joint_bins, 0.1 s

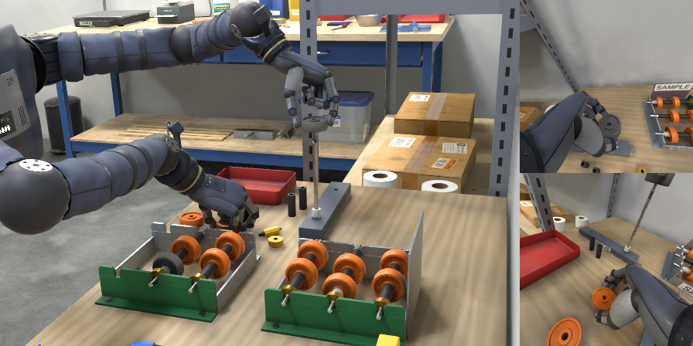R joints 76 27 -94 108 40 -54 92, 511 54 18, -8 40 -91, 98 19 0, 41, tips 15 19 124, 24 74 125, 7 76 125, -10 40 63, -21 40 56. L joints 90 31 -75 86 61 -69 79, 678 71 218, 11 -44 -89, -97 -24 0, 27, tips 14 -17 124, 15 -74 125, 6 -44 66, -10 -40 59, -21 -40 53. Torso joints 626. Base. Camera 805 -1070 523, -19 92 -33, 98 18 -4

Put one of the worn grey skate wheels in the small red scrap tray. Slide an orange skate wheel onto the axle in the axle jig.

129 128 128 129 129 128 128 71 128 128 128 129 128 129 128 128 128 128 128 128 128 128 128 131 127 130 126 131 124 126 32 128 128 128 128 128 128 128 128 128 128 128 128 128 128 128 128 128 128 128
